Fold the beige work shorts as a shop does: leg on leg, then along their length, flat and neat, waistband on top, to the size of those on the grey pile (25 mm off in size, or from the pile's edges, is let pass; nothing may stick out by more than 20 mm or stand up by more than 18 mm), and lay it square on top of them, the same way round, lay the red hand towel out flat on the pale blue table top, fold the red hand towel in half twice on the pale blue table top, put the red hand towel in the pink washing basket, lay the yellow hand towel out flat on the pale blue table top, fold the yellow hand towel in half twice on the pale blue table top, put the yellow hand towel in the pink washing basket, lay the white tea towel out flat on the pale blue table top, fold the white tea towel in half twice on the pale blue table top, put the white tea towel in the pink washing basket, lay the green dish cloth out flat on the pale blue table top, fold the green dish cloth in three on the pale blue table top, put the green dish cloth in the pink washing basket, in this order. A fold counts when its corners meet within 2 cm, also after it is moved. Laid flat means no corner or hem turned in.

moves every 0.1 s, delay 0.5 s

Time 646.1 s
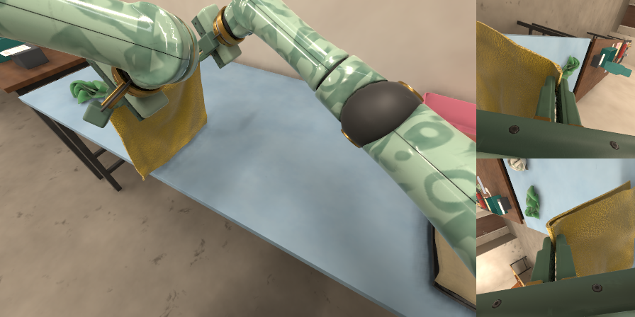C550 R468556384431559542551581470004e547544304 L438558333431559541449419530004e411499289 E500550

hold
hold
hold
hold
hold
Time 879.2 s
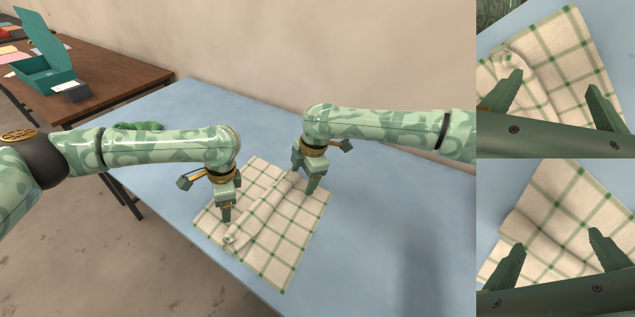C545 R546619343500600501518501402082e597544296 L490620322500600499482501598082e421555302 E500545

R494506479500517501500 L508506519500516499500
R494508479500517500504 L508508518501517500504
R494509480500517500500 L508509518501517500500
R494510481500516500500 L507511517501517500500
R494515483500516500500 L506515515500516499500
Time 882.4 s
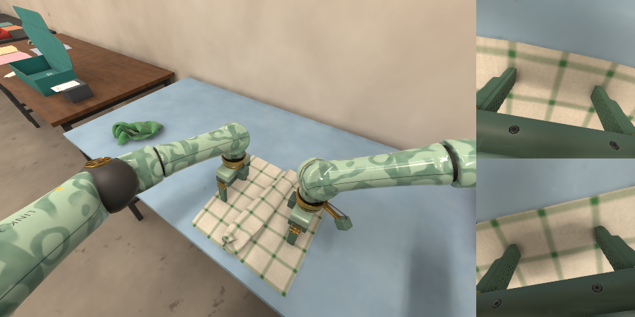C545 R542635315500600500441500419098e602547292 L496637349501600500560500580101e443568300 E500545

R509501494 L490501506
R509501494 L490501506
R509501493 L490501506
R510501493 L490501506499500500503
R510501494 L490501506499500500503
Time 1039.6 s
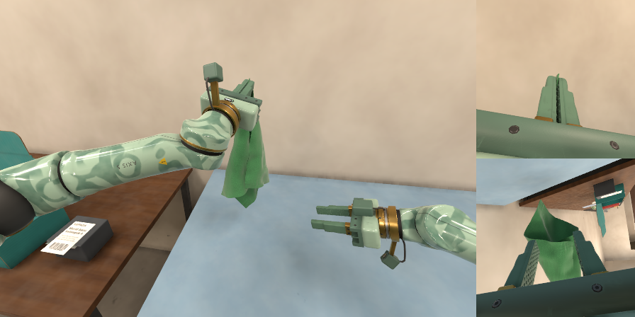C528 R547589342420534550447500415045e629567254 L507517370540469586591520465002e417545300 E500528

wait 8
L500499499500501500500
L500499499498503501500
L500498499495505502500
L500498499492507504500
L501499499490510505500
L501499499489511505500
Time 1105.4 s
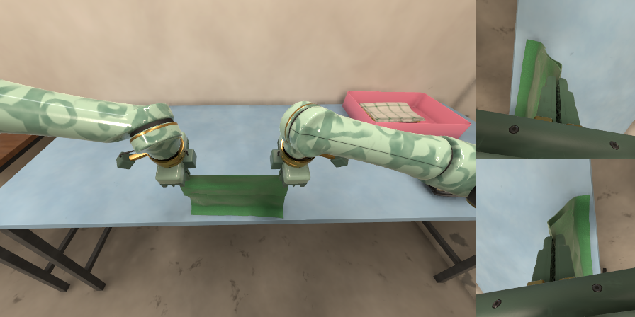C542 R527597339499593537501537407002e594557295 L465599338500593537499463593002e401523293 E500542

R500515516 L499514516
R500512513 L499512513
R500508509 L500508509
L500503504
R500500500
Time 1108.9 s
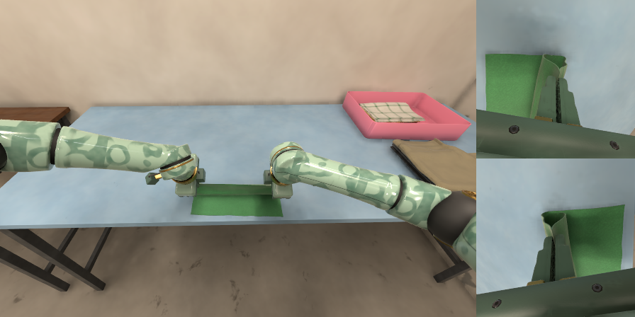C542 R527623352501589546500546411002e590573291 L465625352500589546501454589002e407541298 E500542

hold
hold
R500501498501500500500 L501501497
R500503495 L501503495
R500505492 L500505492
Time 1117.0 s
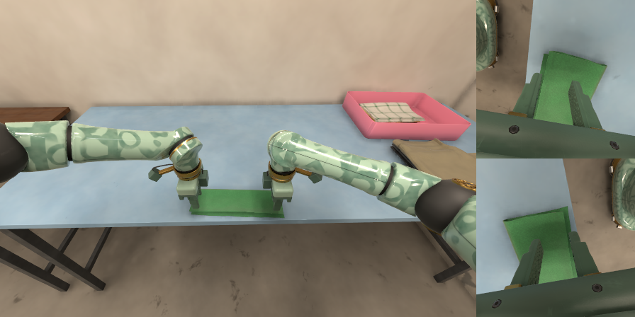C542 R525626341500600502497502400028e583569296 L468628341500600502502498600028e413545301 E500542

R500512500 L501513502
R500506499 L500507500
hold
R500500500
hold
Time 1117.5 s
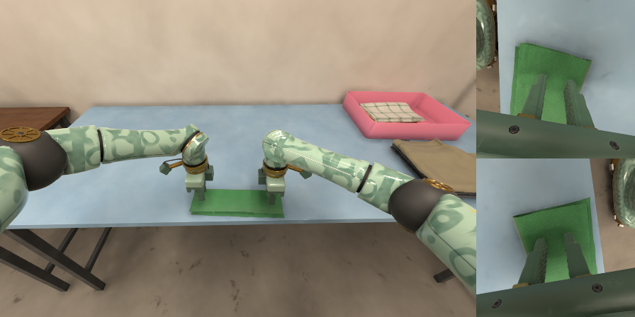C542 R524633347500600499497499400023e576572297 L470635348500600500503500600024e421551302 E500542

hold
R500500499 L499500499
R500501499 L500501499
R500502499
L500501500
R500501500 L500501500
R500501500 L500501499
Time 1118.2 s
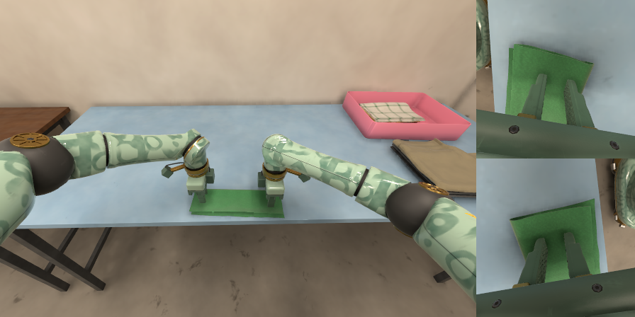C542 R524635347500600500497500400023e575573296 L470637349500600500503500600024e422552302 E500542

R500502499 L500501499
L500501500
R500501499
hold
L500500499
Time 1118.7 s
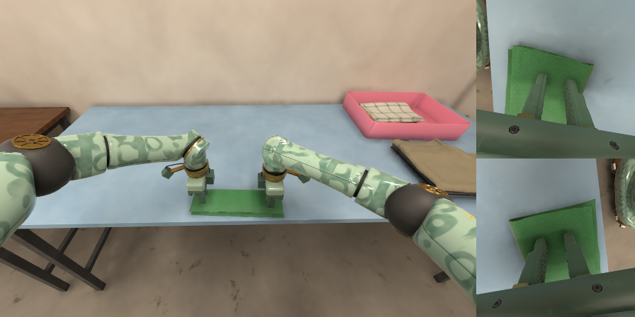C542 R524636347500600500497500400023e575574296 L470638349500600500503500600024e422553302 E500542

hold
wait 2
L500500499
R500501497 L500500497
R500501495 L500501495
R500501494499499500500 L500501494
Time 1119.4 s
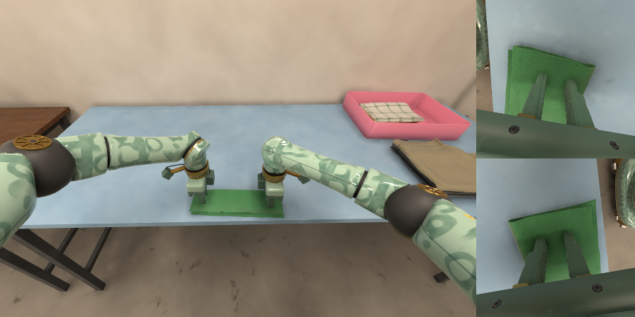C542 R524637347500600500497500400023e575574296 L470638349500600500503500600024e422553302 E500542

R500501494 L500501493499499500500
R500501494 L500501492
R501501493500499500500 L500501492
R501501493 L500501492500499500500
R501502493 L501501492
R500502494499499500500 L501501492
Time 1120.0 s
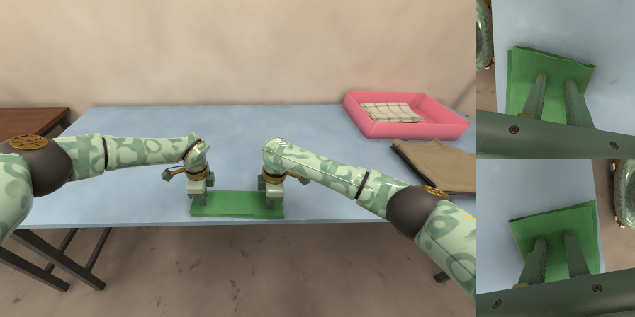C542 R524637345500600500497500400023e576574296 L470638346500600500503500600024e421553302 E500542

R500501493 L500501492
R501501493 L500501492499499500500
R501502493500499500500 L500501491
R501502493 L500501491500499500500
R501501493 L500501492500499500500
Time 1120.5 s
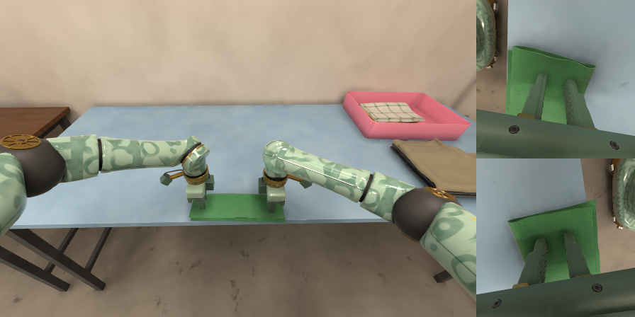C542 R524637342500600500499500400023e579575295 L470638343500600500501500600024e419552302 E500542

R500502493499499500500 L500502492
R500502494 L501501492499499500500
R500501493 L501501492
R501502494500499500500 L500501493
R501502495 L500501494
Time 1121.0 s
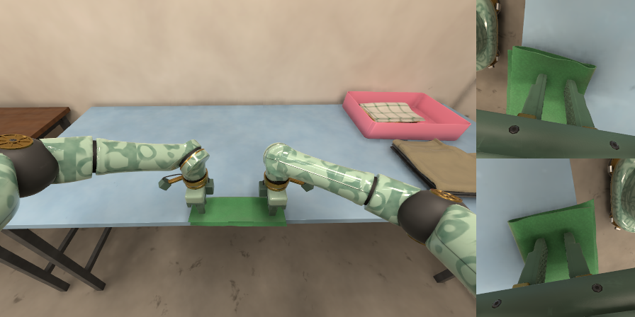C542 R524637339500600500500500400023e581575294 L470638339500600500500500600024e416552301 E500542

hold
hold
hold
hold
hold
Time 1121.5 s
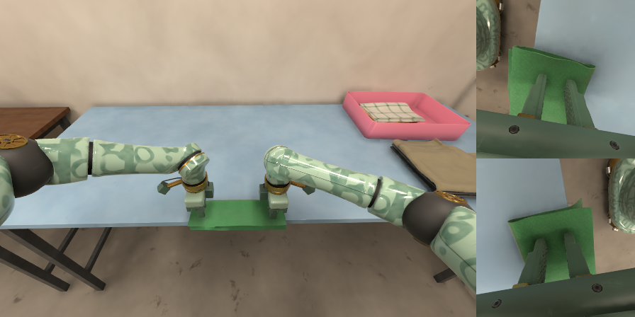C542 R525637337500600500501500400023e582575294 L470638336500600500499500600024e415552301 E500542

hold
hold
hold
hold
hold
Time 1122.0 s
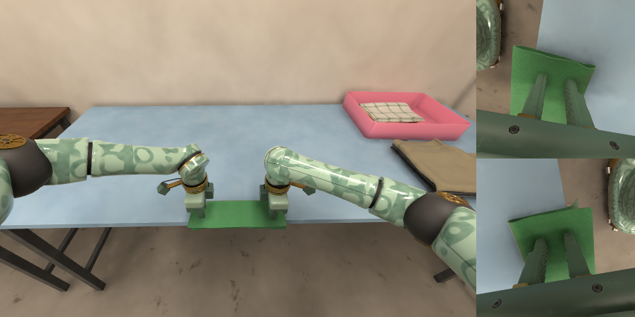C542 R525637336500600500501500400023e583575293 L470638336500600500499500600024e415552301 E500542

hold
hold
hold
hold
hold
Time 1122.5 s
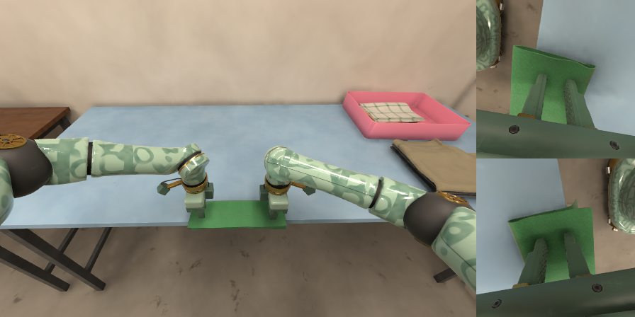C542 R525637336500600500501500400023e583575293 L470638336500600500499500600024e415552301 E500542

hold
R500500499499500500503 L500500499
R500492499 L500493498
R500483500499500499504 L500484499500499500506
R500474500 L500474500
R500471500501500500503 L500468499500500500503
R502476499507500500500 L499468498502500500500
R502484498512500500504 L499470497504500500503
R503488493515500500500 L497472496505500500500
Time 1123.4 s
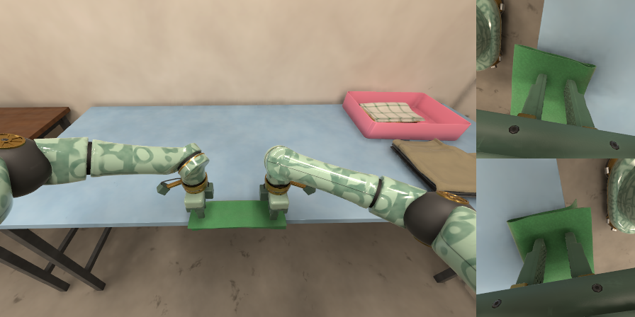C542 R525635336500600500501500400030e583573294 L470636335500600500499500600026e414550300 E500542

R503490488516500500503 L496473495505500500504
R504491483516500500500 L495475493505500500500
R505492478516500501503 L494476492505500501503
R506493473515500501500 L492478490505500501500
R506494471514500500500 L491481489504500500500
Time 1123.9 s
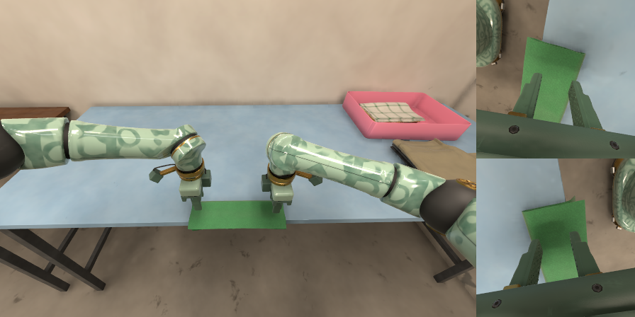C542 R525623335500599511501511401037e589569294 L470621335500600504498496600037e409540299 E500542

R505495474512500500500 L492486490503500500500
R503497480509500500500 L494490493503500500500
R502499489505500500500 L497495496
R501500496501500500503
hold
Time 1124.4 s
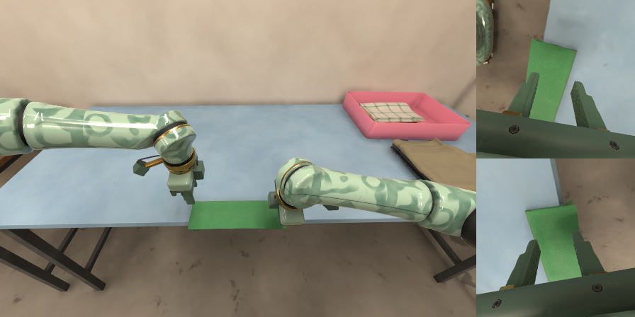C542 R528619324500592539501539408043e599570287 L466608331499599514499486599044e401532295 E500542

hold
hold
hold
L501500499
L503501498499501499500e500498500
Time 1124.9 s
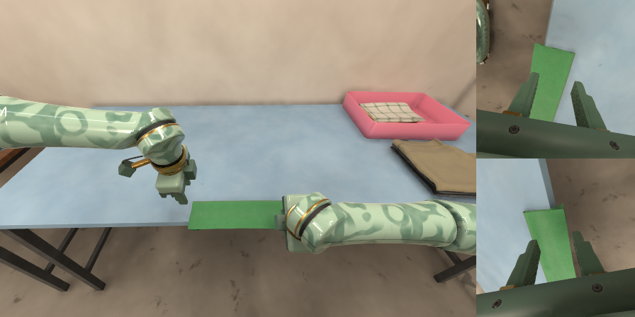C542 R529618317499587549501549413046e602572285 L464605328500598517498482598044e399530293 E500542

L507502495498504497500e500499500
L513503491497507494500e499502500
L518504487495509491500e499504500
L523504484494511489500e498506500
L528503480494513486500e496508499
L533501477494514482500e496510499
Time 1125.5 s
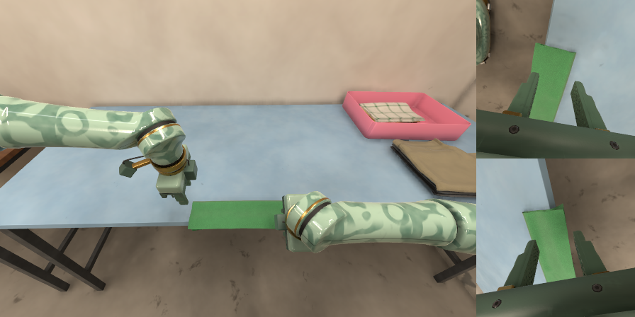C542 R529618317500587549501549413046e602572285 L465605328501599516499484599044e399530294 E500542

L537498475494514479500e496510499
L540493474495514476500e497511499
L543487475497512472500e496512498
L544480478498510469500e494514497
L542474482500507468500e494516497
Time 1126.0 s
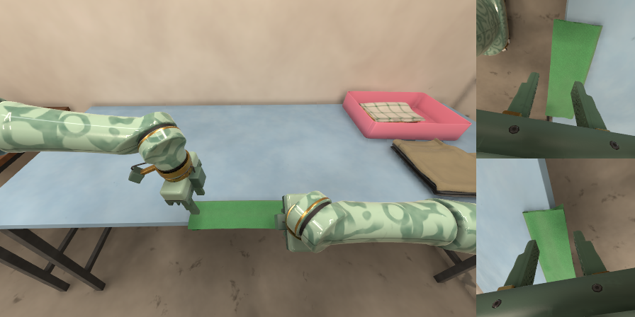C542 R529618317500587549501549413046e602572285 L475607321519598506514491599044e399532294 E500542

L540469489502502467500e495516497
L535465497503497467500e494516496
L528463508505492468500e493518495
L520464518507486471500e493519495
L512467527508480475500e494518495
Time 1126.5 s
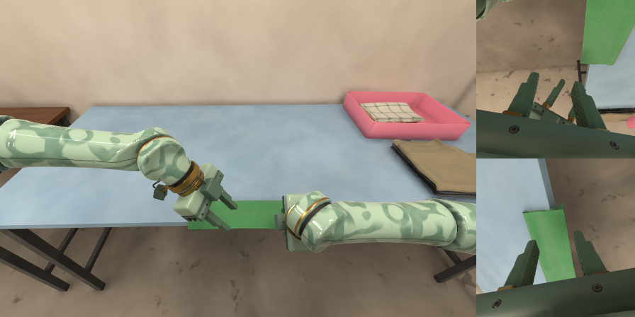C542 R529618317500587549501549413046e602572285 L499601307564576488533486593044e397539293 E500542

L503470534507475479500e496518495
L494475538506472485500e496517495
L486483541504470491500e498516496
L479492540502469497500e499516496
L473503535500469503500e499516496
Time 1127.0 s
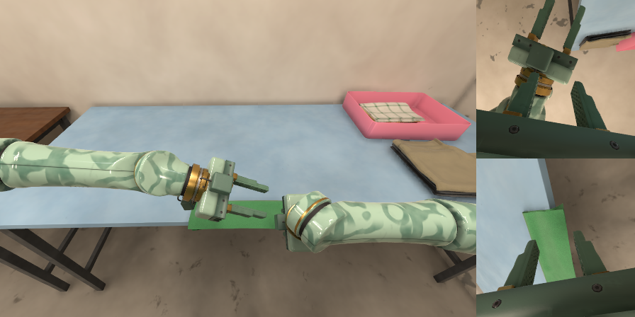C542 R529618317500587549501549413046e602572285 L515583310595531504508465593044e394547291 E500542

L467514528498471510500e499515496
L464523520496474516500e500513497
L462530512494477520500e500513497
L462533503492481524500e501512497
L462534494490486526500e501511497
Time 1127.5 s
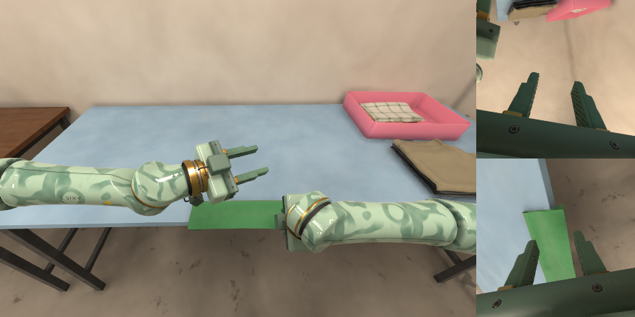C542 R529618317500587549501549413046e602572285 L510573330584512553455460580044e393555289 E500542

L464532487489491528500e500511497
L466530483489495528500e501510497
L469527480489498527500e501509497
L472522478489501526500e501508498
L474517478489504524500e501508498
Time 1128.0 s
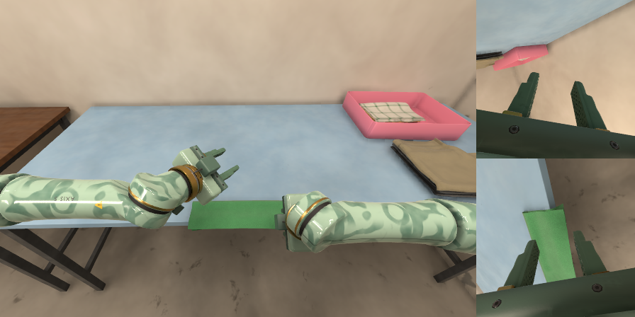C542 R529618317500587549501549413046e602572285 L491587338548540579441448562044e392561287 E500542

L478514479490505522500e500507498
L481511481492506519500e501506498
L485508484493506516500e501504499
L487506487494506513500e500504499
L491503490495505510500e501503499
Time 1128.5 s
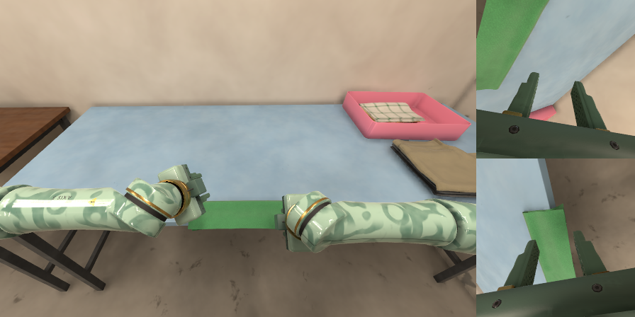C542 R529618317500587549501549413046e602572285 L474601328517569570467437570044e392566285 E500542

L493502493496503507500e501502499
L496501496498502504500
hold
hold
hold
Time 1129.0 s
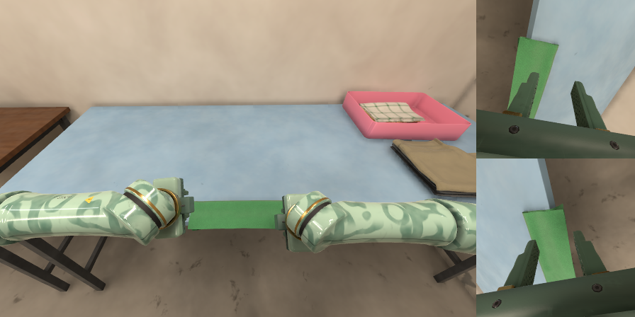C542 R529618317500587549501549413046e602572285 L465606320502580559494441580044e392568284 E500542

hold
R500502497504500500500 L501504496502500500503
R499505495507500500504 L502510492505500500506
R499507492511500500500 L503516489508500500500
R499508492514500500506 L503520488511500501503
R498509493516499500500 L503522489512500501500
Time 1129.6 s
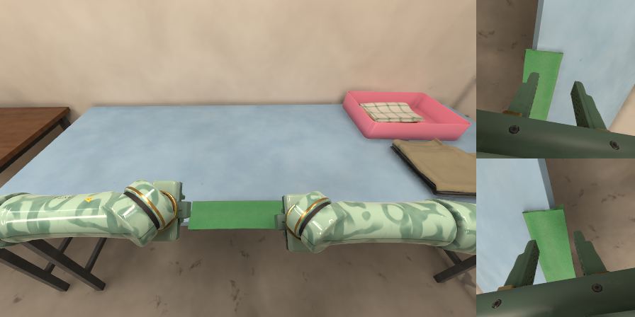C542 R529618317500587549501549413046e602572285 L464607319499582557499443582044e392569284 E500542

R499510495516499500500 L503522491512500500503
R499510498515500501500 L503522496512500500500
R499510500515500501504 L503522500512500501500
R499511504516500500500 L504521504514500501500
R500511506516500500500 L504520506515500500504
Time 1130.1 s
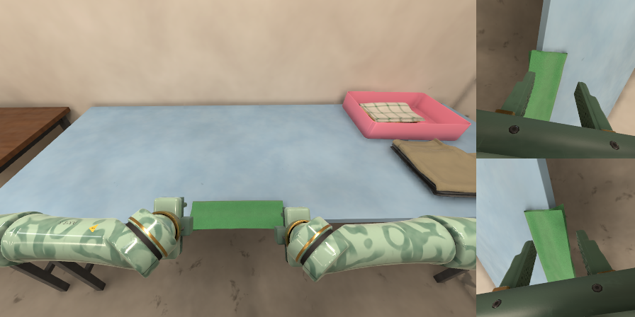C542 R529622315500577564501564423053e601579281 L465614314499574568499432574053e393578279 E500542

R500510507516500500500 L503520507516501500500e509510499
R500510507516499500504 L502519507516501500500e511510500
R499511505516499500500 L502517506516500500500e511512498
R500512503516500501500 L501515504515500501503
R500512501515500501500 L500513502515501501500
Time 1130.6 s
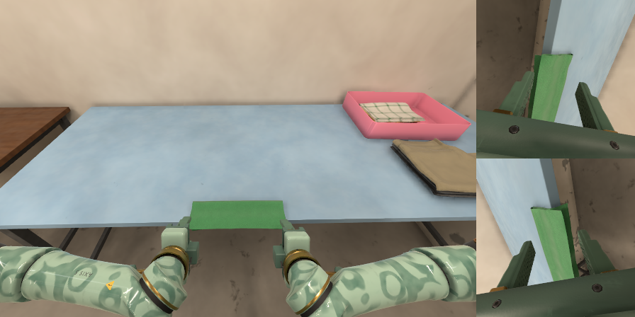C542 R529628315499556583501583444057e600587276 L467626314498556583499417556060e397587275 E500542

R499512501515499500500 L500513501515501500500
R499510501512499500500 L500510500513500500500
R500507500509500500500 L500506500509500500500
R501504499 L500503500
L500501500501500500500
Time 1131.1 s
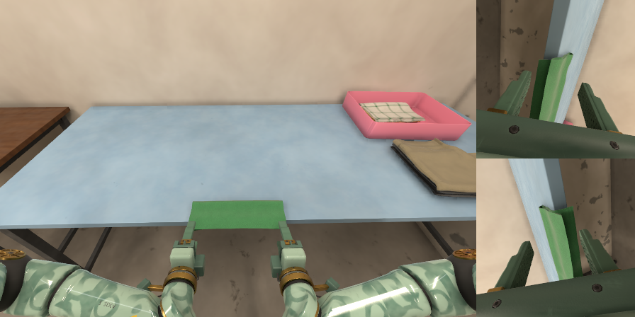C542 R529634318499530595500596470061e595593273 L468636317498530595500405530063e402593273 E500542

R500500500500500500500
hold
hold
R499501502502500500500 L500499502502500501500
R499503505503500501500e495500504 L500498506503500501500
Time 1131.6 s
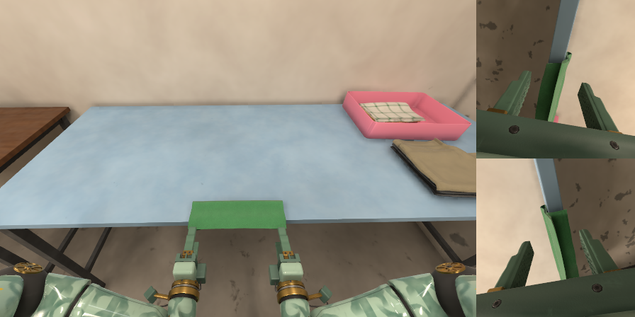C542 R529638318499514599501599486061e592597271 L468640317499514599500401514063e406597271 E500542

R500504509503500501500 L500497509503500500500
R500503512503500500500 L499497513504500500500
R500502514503500500500 L500497514
R500500515 L500498514502500500500e504494509
R500500513 L500499512
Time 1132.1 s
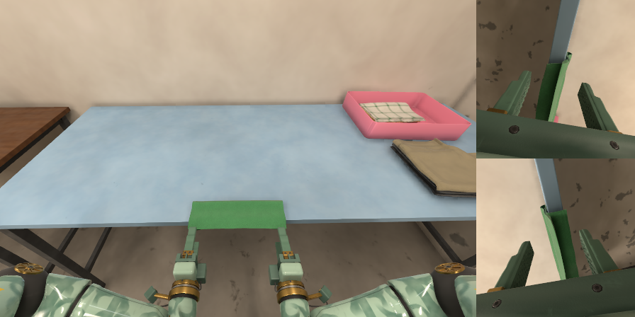C542 R528639319499512599500599488061e591597272 L468639318499512599500401512063e406597272 E500542

R500500510 L499499509
R500499505 L500499504
hold
hold
R500500499501500500500
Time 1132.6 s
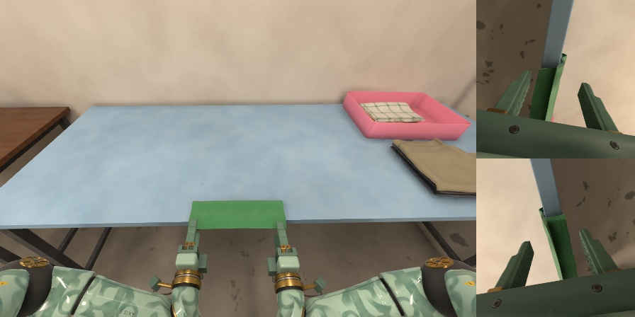C542 R529640326499507600500600493061e589596275 L468639325499507600500400507063e408595275 E500542

hold
hold
R500498500500500500496 L500498500500500500495
R500497500500500500489 L500497500500500500488
R501497500 L500496500
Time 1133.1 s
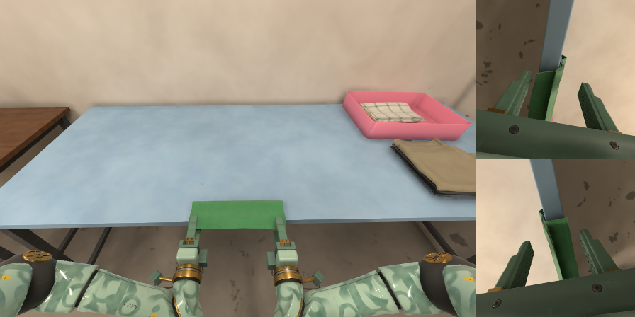C542 R529640328499507600500600493061e589596275 L468638327499507600500400507063e408595275 E500542

R501496499500500499495 L500496499500500500495
R501496497 L499496498
R500496496500500500494 L499497497501500500494
R500496497499500500500 L500497498500500500500
R500495499499500500497 L500497499499500500496
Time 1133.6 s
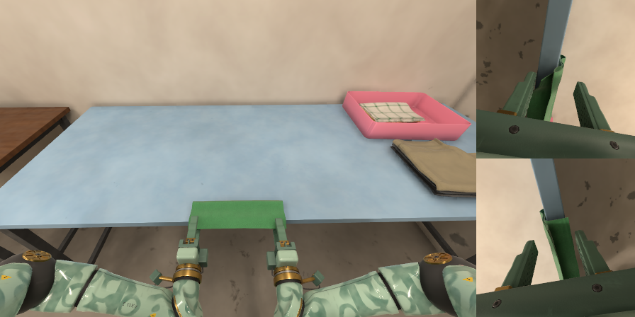C542 R529639328499507600500600493050e589595275 L468638327499507600500400507051e408594276 E500542

R500496500499500500500 L500497500
R500497501499500500500 L500498501499500500500
hold
R500499500 L500499500
hold
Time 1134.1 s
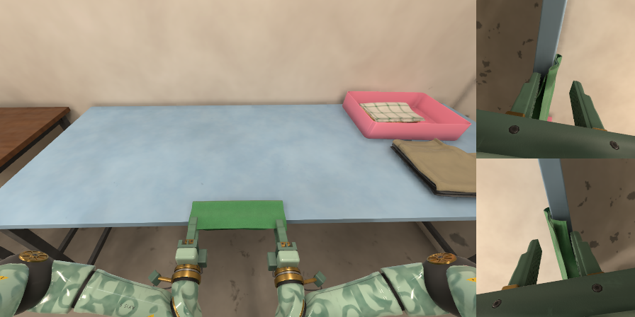C542 R529637327499508600500600492036e591595275 L468636326499507600500400507035e407594275 E500542

hold
R500499501499500500495 L500499500499500500496
R500498502498500500490 L501499501498500499490
R500498502498500500500 L501499502498500499500
R500498502498500500500 L501499501498500500500
R500499501 L500499501
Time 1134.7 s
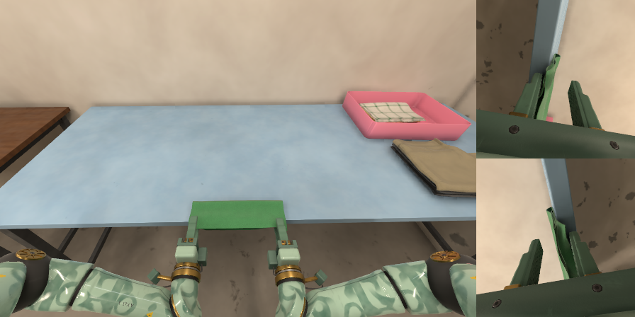C542 R529636327499509600500600491036e591594275 L468635326499509600500400509036e406593276 E500542

L500499500499500500500
hold
hold
hold
R500501499500500500490 L499502500500500500490
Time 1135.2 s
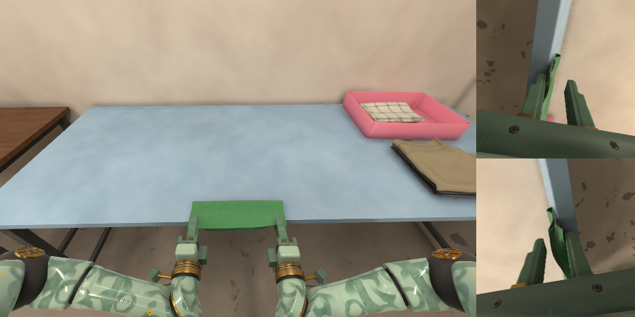C542 R529636328499512599500599488026e592593276 L469635327499512599500401512026e406592276 E500542

R500503498e498500502 L499503500
L499502500
L500501500
L500500500
hold
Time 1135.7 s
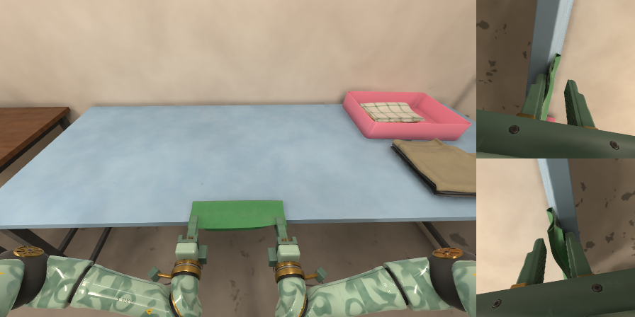C542 R529636328499512599500599488016e591593276 L468635327499512599500401512021e406592276 E500542

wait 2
R500501500500500501492 L500500500501500500484
R500502500499501501492 L500501500
R500502500499501500494
R500500499500500500494
R500500499500500500495 L500500499
R500500499500500500495
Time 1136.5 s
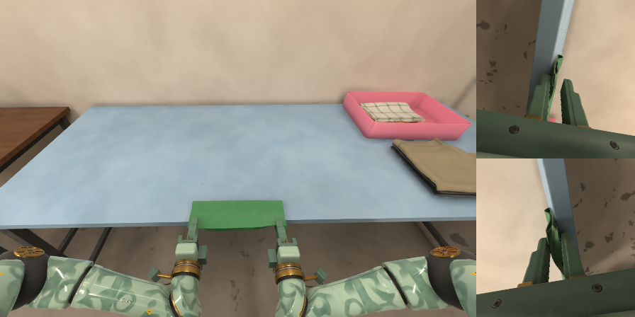C542 R529637328499512599500599488016e591593276 L468636327499512599500401512016e406593276 E500542

R500499500500500500495
hold
hold
hold
hold
